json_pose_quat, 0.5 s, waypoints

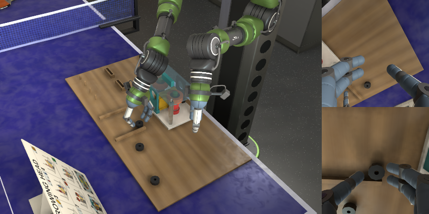R 515 145 39, 0 0 -100, -99 -14 0, 36, tips 0 -27 146, 12 26 146, -12 26 146. L 442 371 179, 0 0 -100, 63 77 0, 37, tips 0 28 146, 12 -26 147, -12 -26 147. Base. Camera 948 938 901, -42 -62 -66, -84 54 2
{"right": {"position": [0.515, 0.145, 0.039], "rotation": [0.002, 0.756, -0.655, 0.000], "gripper": 0.036, "thumb": [0.000, -0.027, 0.146], "index": [0.012, 0.026, 0.146], "middle": [-0.012, 0.026, 0.146]}, "left": {"position": [0.442, 0.371, 0.179], "rotation": [0.001, 0.335, 0.942, -0.001], "gripper": 0.037, "thumb": [0.000, 0.028, 0.146], "index": [0.012, -0.026, 0.147], "middle": [-0.012, -0.026, 0.147]}, "base": [0.000, 0.000, 0.000]}

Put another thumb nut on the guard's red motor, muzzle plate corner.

{"right": {"position": [0.515, 0.144, 0.027], "gripper": 0.022, "thumb": [0.000, -0.019, 0.145], "index": [0.012, 0.020, 0.147], "middle": [-0.012, 0.020, 0.147]}, "left": {"thumb": [0.000, 0.027, 0.146], "middle": [-0.012, -0.026, 0.146]}}
